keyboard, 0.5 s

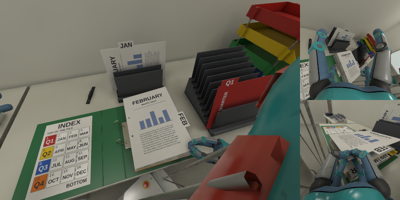R 139 405 118, -96 11 26, 27 62 74, 1, tips 0 -6 122, 7 0 123, 0 8 122, -7 0 122. L -310 139 154, 52 18 84, 9 -98 16, 126, tips 0 73 123, 73 0 123, 0 -73 123, -73 0 123. Base. Head -40 52. Camera 1214, 0 79 62, 100 0 0

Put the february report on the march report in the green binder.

R> f5 q1 x1 middle 1 0 0
